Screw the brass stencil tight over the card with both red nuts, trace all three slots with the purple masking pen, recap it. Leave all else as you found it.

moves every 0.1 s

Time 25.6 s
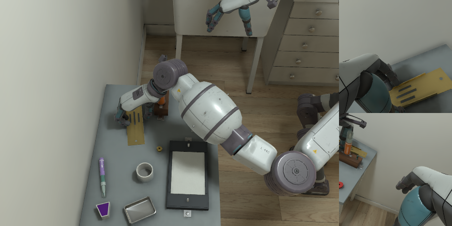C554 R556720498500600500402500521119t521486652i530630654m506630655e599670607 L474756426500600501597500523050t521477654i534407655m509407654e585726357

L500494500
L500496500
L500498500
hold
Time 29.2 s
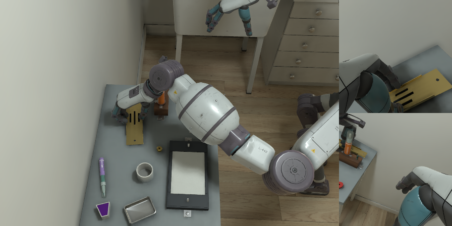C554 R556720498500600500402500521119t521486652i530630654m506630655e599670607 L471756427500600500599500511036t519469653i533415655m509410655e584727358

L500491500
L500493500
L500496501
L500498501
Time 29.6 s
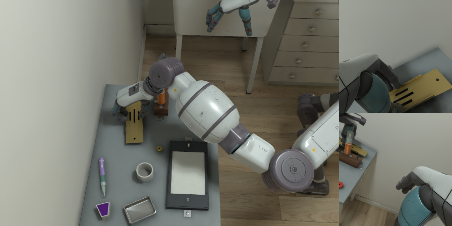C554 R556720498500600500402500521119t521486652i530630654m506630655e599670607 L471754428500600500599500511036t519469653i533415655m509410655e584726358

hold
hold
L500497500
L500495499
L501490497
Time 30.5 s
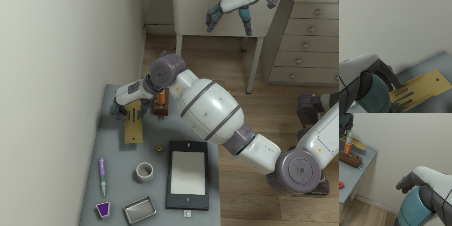C554 R556720498500600500402500521119t521486652i530630654m506630655e599670607 L472742420499600499600501510036t519469653i533415655m509410655e586721355

L509470462500501500500
L514473459500502500500
L518477458
L522483459500502500500
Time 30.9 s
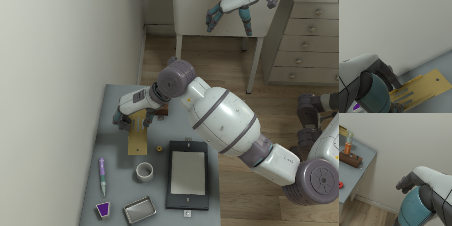C554 R556720498500600500402500521119t521486652i530630654m506630655e599670607 L478732402499600500600501508036t519469653i533415655m509410655e594717346

L526487459500502501500
L530494461500502501500e540489471
L533499463500502500500e544486471
L536506466
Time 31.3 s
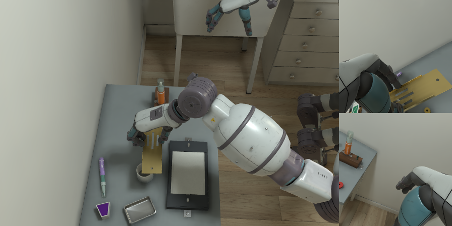C554 R556720498500600500402500520119t521486652i530630654m506630655e599670607 L491730386498600499600502505036t519469653i533415655m509410655e611712333

L538511470501502500500
L539517475
L539521479500501500500
L536524484500501500500
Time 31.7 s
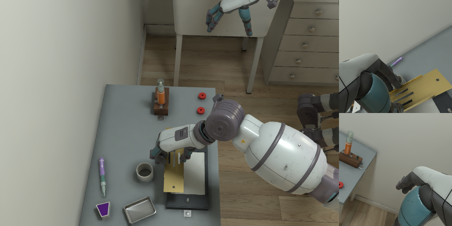C554 R556720498500600500402500520119t521486652i530630654m506630655e599670607 L508738375497600499600503502036t519469653i533415655m509410655e633705323

L532524489
L524519493501501499500
L514512496
L506505498
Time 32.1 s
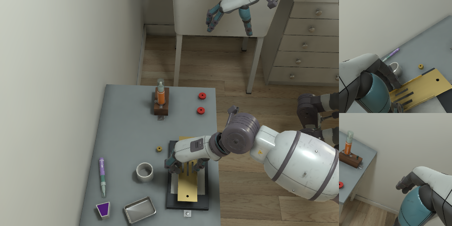C554 R556720498500600500402500521119t521486652i530630654m506630655e599670607 L516745372497600500600503501036t519469653i533415655m509410655e647699320

hold
hold
hold
L500501500
L500503500500501500500
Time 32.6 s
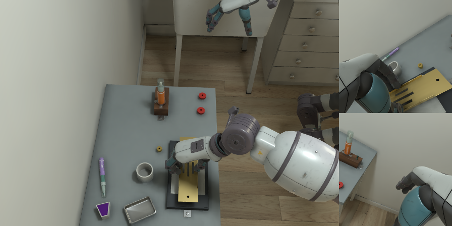C554 R556720498500600500402500521119t521486652i530630654m506630655e599670607 L517746372498600500600502501036t519469653i533415655m509410655e647698319

L501504499
L501504499
L500502500500500499500
L500500500
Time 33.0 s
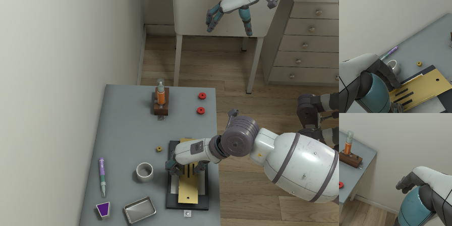C554 R556720498500600500402500521119t521486652i530630654m506630655e599670607 L517748372498600500600502500036t519469653i533415655m509410655e647698319

hold
hold
hold
L500501500
L500504500
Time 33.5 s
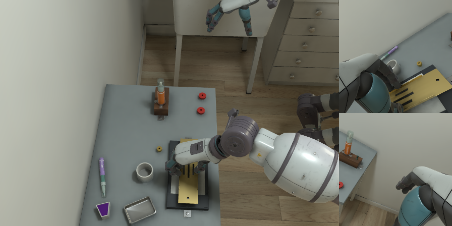C554 R556720498500600500402500521119t521486652i530630654m506630655e599670607 L517748372498600500600502500036t519469653i533415655m509410655e647698319

L500505500
L500504500
L500504500
L500505500
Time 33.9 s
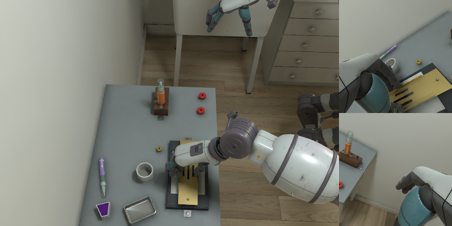C554 R556720498500600500402500521119t521486652i530630654m506630655e599670607 L517750372498600500600502500036t519469653i533415655m509410655e647698319

L500505500
L500505500
L500505500
L500504500
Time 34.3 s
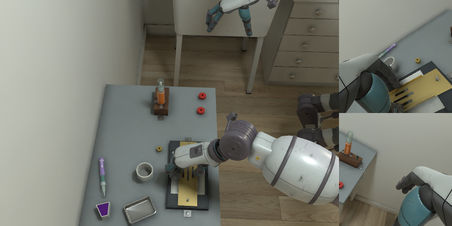C554 R556720498500600500402500521119t521486652i530630654m506630655e599670607 L517753372498600500600502500036t519469653i533415655m509410655e647699319

L501502500
hold
L500499500
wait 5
L500500500t504476493i499511497m499512496
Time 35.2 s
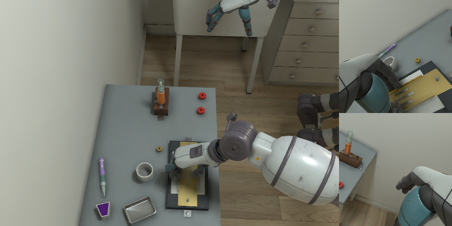C554 R556720498500600500402500521119t521486652i530630654m506630655e599670607 L517753372498600500600502500036t519469653i534415655m509410655e647698319

Lt503487497i499505498m500507498
Lt503500499i500497499m500501499
Lt502506500i500494500m500498500
Lt502507500i500493500
Li500496500
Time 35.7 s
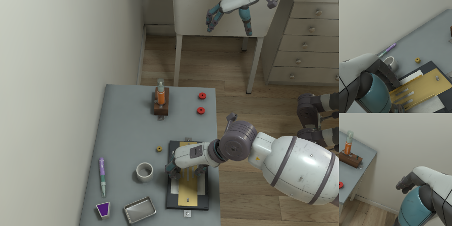C554 R556720498500600500402500521119t521486652i530630654m506630655e599670607 L517753372498600500600502500044t521473653i533410654m509409655e647699319

Lt500502500i500499500
hold
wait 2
L500497501
L501494502t500498500i500501500m500502500
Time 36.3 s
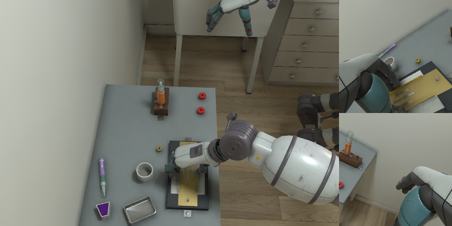C554 R556720498500600500402500521119t521486652i530630654m506630655e599670607 L517752372498600500600502500047t521475653i533409654m509409655e647699319

L502489509500502500500
L504486518500505500500t501490499i500504500m500505499
L507486532500508500500t500499500i500502500m500501500
L509489544499511500500t500493499i500504500m500504499
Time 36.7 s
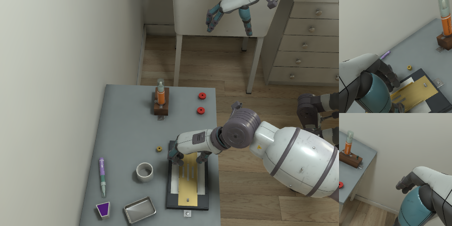C554 R556720498500600501402500521119t521486652i530630654m506630655e599670607 L519747382498600500600502492038t522470653i533412654m509412654e646699320

L510494553499513499500t499503500i500499500m500499500
L511498557500514499500i500499500
L512501557501514499500t500504501
L512503556501514499500
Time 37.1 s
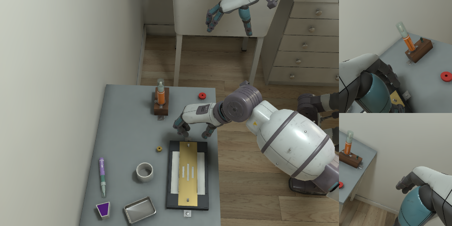C554 R556720498500600501402500521119t521486652i530630654m506630655e599670607 L524746406499600500596501471041t521472653i533411654m509412654e637704322

L511506556500514499500
L511509556500514500500e471517511
L510512552500513500500e473515511
L509512546500512499500e473514512
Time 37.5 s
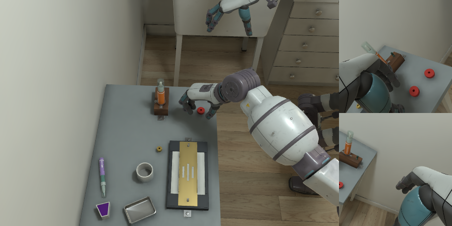C554 R556720498500600501402500521119t521486652i530630654m506630655e599670607 L529750429499600499588500453041t521473653i533411654m509411654e625712327

L507510534501509499500
L504507521501505500500
L502503509
L501501502500501500500
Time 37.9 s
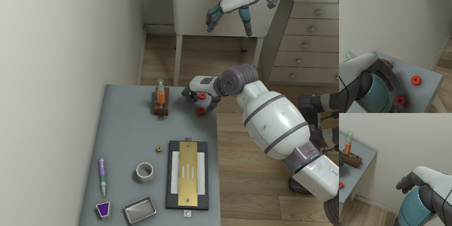C554 R556720498500600500402500521119t521486652i530630654m506630655e599670607 L531752437499600500585500447041t522472653i533411654m509411654e618715330

hold
hold
L500503499
L501506498
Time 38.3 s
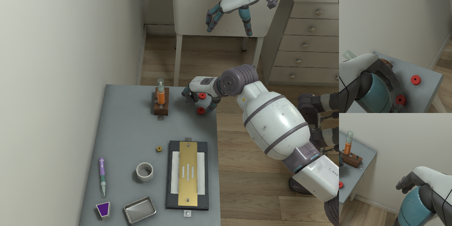C554 R556720498500600500402500521119t521486652i530630654m506630655e599670607 L531753437500600500584500446041t522472653i533411654m509411654e618715330

L501509498501500499500
L501510498
L500511499
L500510500
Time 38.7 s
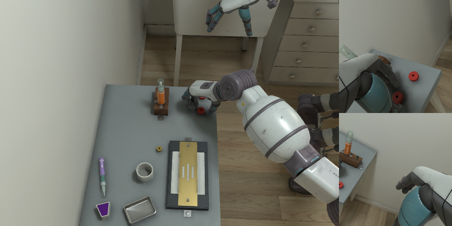C554 R556720498500600500402500521119t521486652i530630654m506630655e599670607 L531757437500600500584500446041t522472653i533411654m509411654e620716329

L500508500
L500505500
hold
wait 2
L499499500499499501500t500498500i500501500m500501500
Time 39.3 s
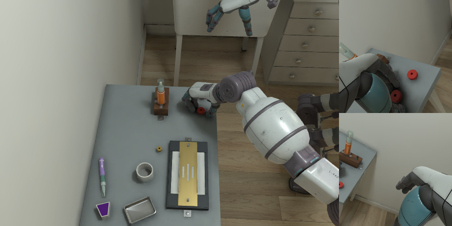C554 R556720498500600500402500521119t521486652i530630654m506630655e599670607 L531759437500600500584500446041t521473653i533411654m509411654e620716329

Lt500494500i500504500m500504500
L500500500500500500500
Lt500495500i500504500m500504500
Lt500496500i500504500m500504500
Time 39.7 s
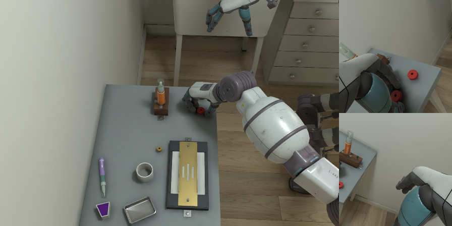C554 R556720498500600500402500521119t521486652i530630654m506630655e599670607 L531759437500600500585500447031t522467653i533415654m509415654e620716329

Lt500496500i500504500m500504500
Lt500496500i500504500m500504500
Lt500496500i500504500m500504500
Lt499496500i500504500m500504500
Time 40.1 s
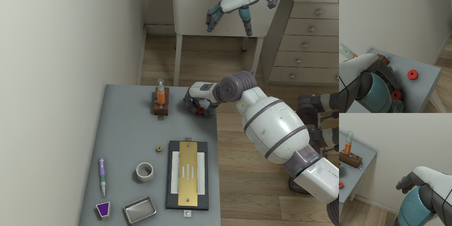C554 R556720498500600500402500521119t521486652i530630654m506630655e599670607 L531759437500600500585500447022t522462653i533420655m509420654e620716329

Lt499500500i501500500m500499500
Lt500495498i500502499m500501499
Lt501489497i499504499m500504499
Lt502486496i499506498m500507498
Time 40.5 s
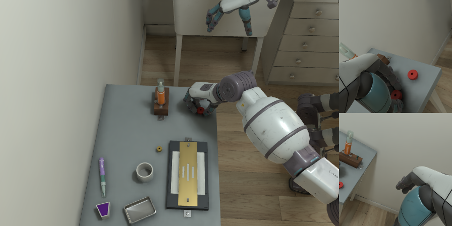C554 R556720498500600500402500521119t521486652i530630654m506630655e599670607 L531759437500600500585500447020t521461653i534421654m509421654e620716329

hold
Li499507498m499507497
hold
hold
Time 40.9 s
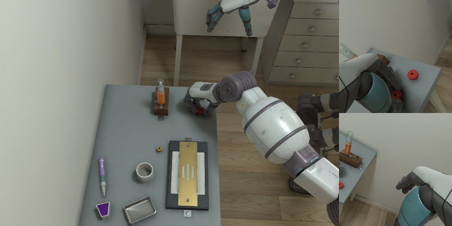C554 R556720498500600500402500521119t521486652i530630654m506630655e599670607 L531759437500600500585500447018t522460653i534421654m509422654e620716329

L500497500m500506498
L500493499
L499488492500498500500
L498485482500496500500
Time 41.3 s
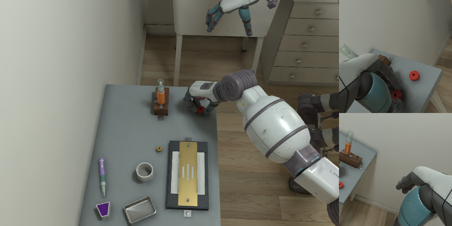C554 R556720498500600500402500521119t521486652i530630654m506630655e599670607 L531756435500600500585500448019t522460653i534421654m509422654e620715329

L496483469500493500500
L493484457500490500500
L492486448500488500500
L492489445500487500500
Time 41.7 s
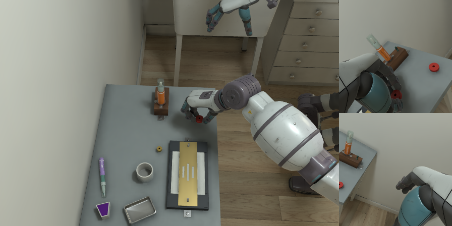C554 R556720498500600500402500521119t521486652i530630654m506630655e599670607 L528750418500600500592500460019t522460653i534421654m509422654e631708324

L492490444500486500500
L492492444500487500500
L491494444500487500500
L491495443499486500500
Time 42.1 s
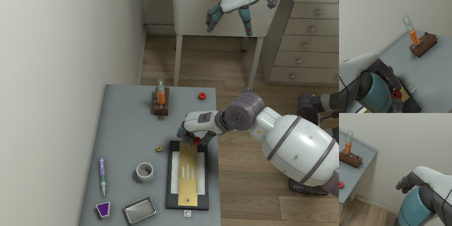C554 R556720498500600500402500521119t521486652i530630654m506630655e599670607 L524746394500600501598500479019t522460653i534421654m509422654e643700320

L492496443499486500500
L492498443499487501500e518490497
L491499443500487501500e515492498
L491501444500487500500e513494498
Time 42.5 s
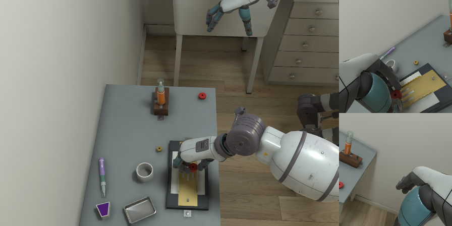C554 R556720498500600500402500521119t521486652i530630654m506630655e599670607 L520745369500600501600500499018t522460653i534421654m509422654e651696319

L492504447499487500500e508497499
L493505453499488500500e507498499
L495503466499492500500
L497502479499495500500
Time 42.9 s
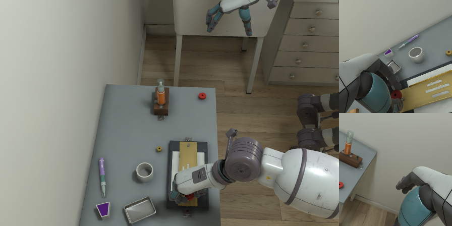C554 R556720498500600500402500521119t521486652i530630654m506630655e599670607 L518747349500600501599499515018t522460653i534421654m509422654e654694319

L498501491
hold
hold
hold
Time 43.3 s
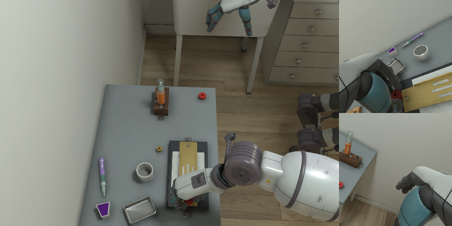C554 R556720498500600500402500521119t521486652i530630654m506630655e599670607 L517747347500600500598500517018t522460653i534421654m509422654e654694319

L500501503500500501500
L500503506
L500504509
L500504509
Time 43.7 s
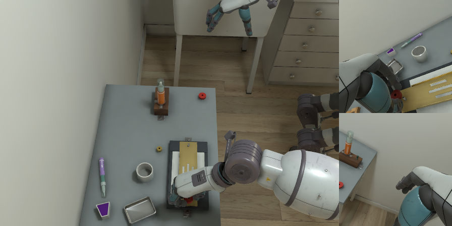C554 R556720498500600500402500521119t521486652i530630654m506630655e599670607 L517748349499600500598501517018t522460653i534421654m509422654e654694319

L500504506
L500504503
hold
L500501500
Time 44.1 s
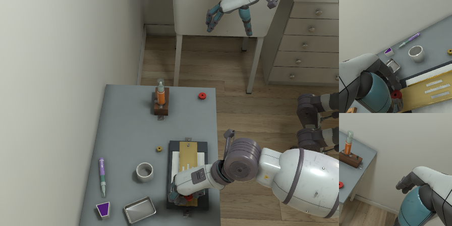C554 R556720498500600500402500521119t521486652i530630654m506630655e599670607 L517749351499600500598501517018t522460653i534421654m509422654e653695319

hold
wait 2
L500502500
L500504500
L500505500
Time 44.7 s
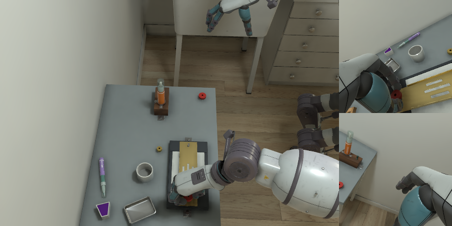C554 R556720498500600500402500521119t521486652i530630654m506630655e599670607 L517750351499600500598501517018t522460653i534421654m509422654e653695319

L500504500
L500504500
L500505500
L500505500
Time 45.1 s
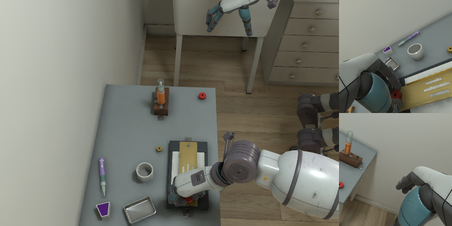C554 R556720498500600500402500521119t521486652i530630654m506630655e599670607 L517752351499600500598501517018t522460653i534421654m509422654e653695319

L500504500
hold
L500501500
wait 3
L500501501
hold
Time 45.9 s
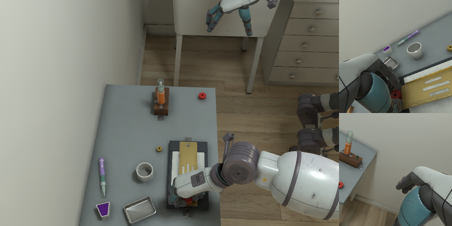C554 R556720498500600500402500521119t521486652i530630654m506630655e599670607 L517754351499600500598501517018t522460653i534421654m509422654e653695319

L500502501
hold
hold
L500500500
hold
hold
hold
L500500500
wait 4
Lt501495499i499503499m500503499
Lt500501500i500499500m500500501
Lm500499500
hold
Lt500501500i500499500m500499500
Li500498500m500498500
Lt500504500i500496500m500495500
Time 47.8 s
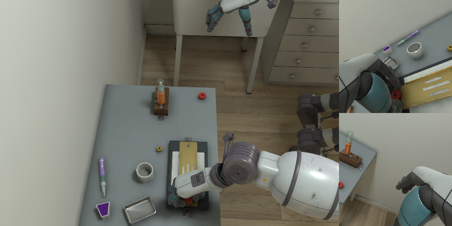C554 R556720498500600500402500521119t521486652i530630654m506630655e599670607 L517753351499600500598501517023t522463653i534419654m509419654e653695319

hold
Lt500504500i500499500m500498500
hold
L500500497t500502500
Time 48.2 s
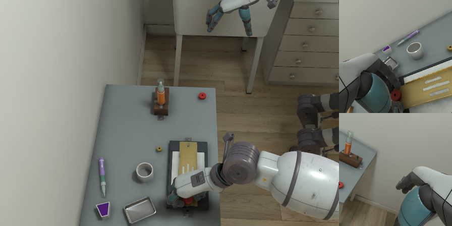C554 R556720498500600500402500521119t521486652i530630654m506630655e599670607 L517754351499600500598501517031t521467653i534416654m509416654e653695319

L500501491i500499500
L499501487i500499500
L499500486
L499500490
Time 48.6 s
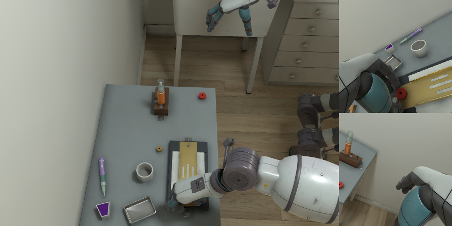C554 R556720498500600500402500521119t521486652i530630654m506630655e599670607 L517754346500600500598501517032t521468653i534416654m509416654e654694319

L500500496
L500500500500500499500
hold
hold
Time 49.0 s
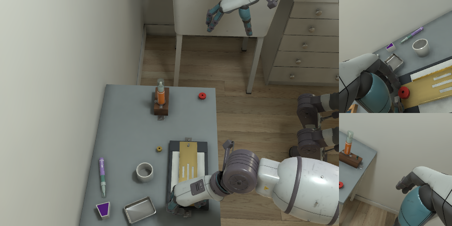C554 R556720498500600500402500521119t521486652i530630654m506630655e599670607 L517754345500600500598500517032t521468653i534416654m509416654e654694319

L501499499
L509498499
L516498500500500501500
L509498507
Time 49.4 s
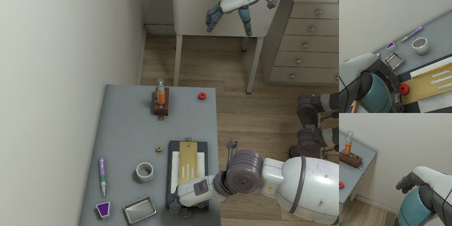C554 R556720498500600500402500521119t521486652i530630654m506630655e599670607 L520753345500600500598500517033t521468653i534414655m509416654e657692318

L497499514
L493501520i500506499
L495501521i500508499
L489499513i500508499
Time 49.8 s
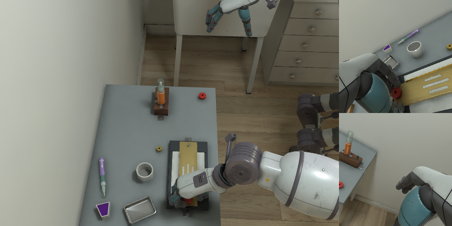C554 R555720498500600501402500521119t521486652i530630654m506630655e599670607 L518753351499600500598501518033t521468653i534415655m509415655e654693319

L482499505
L487501495i499500500
L497501486i500498500
L497500481i500497500
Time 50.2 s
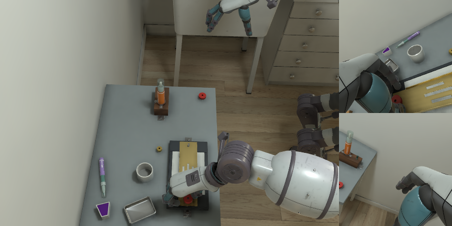C554 R556720498500600500402500521119t521486652i530630654m506630655e599670607 L514753350500600500598500517036t524473654i533418654m509416654e650696319

L495501481t497495499
L511502487t497492499
L528502495t499491499e530484497
L521499506t500497500e519492498
